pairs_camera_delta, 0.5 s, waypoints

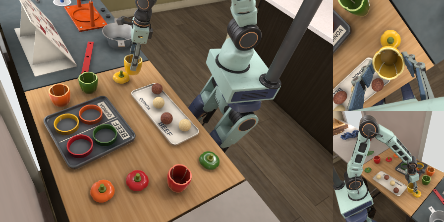R -146 -221 1205, -26 67 70, -13 -74 66, 73. Base. Camera 872, 12 -67 -73

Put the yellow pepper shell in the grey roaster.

position x=-110 y=+85 z=-128 rotation rx=+0.2 ry=-1.3 rz=-1.6 grip=-2 | base forward=+0 left=+0 turn_left=+0.0
